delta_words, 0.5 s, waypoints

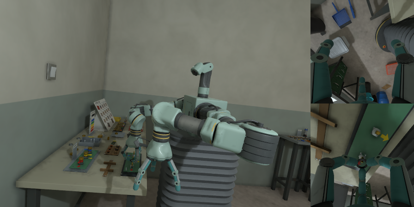R -78 434 918, 0 100 0, 100 0 -1, 23, tips 0 -21 133, 17 10 132, -16 9 133. L 40 338 585, 0 100 0, -14 0 99, 142, tips 0 82 147, 71 -41 147, -71 -41 147. Base. Camera 488, 1 11 99, 99 -11 0

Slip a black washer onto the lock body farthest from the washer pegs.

R right 1 down 33 close 15t500503499i497499499m503498499 L right 0 B500500500
